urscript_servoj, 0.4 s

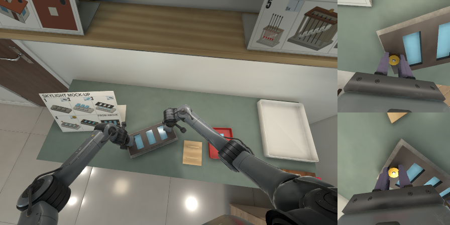R joints 21 8 -27 61 -52 -70 29, 467 -128 78, 0 0 -100, -70 71 0, 27. L joints 48 20 -83 60 -60 -28 -86, 463 142 77, 0 -1 -100, -44 -90 0, 28. Torso joints 666. Base. Camera 215 -21 975, 37 -14 -92, -36 -93 0
servoj([0.3700, 0.1363, -0.4648, 1.0639, -0.9086, -1.2165, 0.4998]) # right
rq_move(182) # right
servoj([0.8384, 0.3507, -1.4514, 1.0535, -1.0517, -0.4938, -1.5062]) # left
rq_move(180) # left
set_torso([0.666])
set_base([0.000, 0.000, 0.0000])

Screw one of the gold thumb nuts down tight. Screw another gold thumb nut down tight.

servoj([0.2701, 0.0605, -0.3239, 1.1358, -0.6385, -1.3291, 0.8564]) # right
rq_move(204) # right
servoj([0.9418, 0.3392, -1.6637, 1.0710, -1.0028, -0.3660, -2.0887]) # left
rq_move(206) # left
set_base([0.000, 0.000, 0.0001])
